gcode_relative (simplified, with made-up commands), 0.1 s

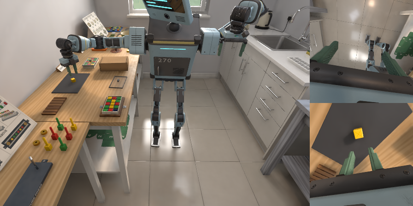R 243 -698 90, -1 1 -100, -83 55 1, 34. L 332 320 299, 0 0 -100, 0 -100 0, 110. Base. Camera 1331 -51 675, -80 -5 -60, -6 100 1

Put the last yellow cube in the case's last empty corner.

T1 G91 G1 X-5.2 Y-8.2 Z-7.6 A0.1 B-0.1 C-0.9 S34.4
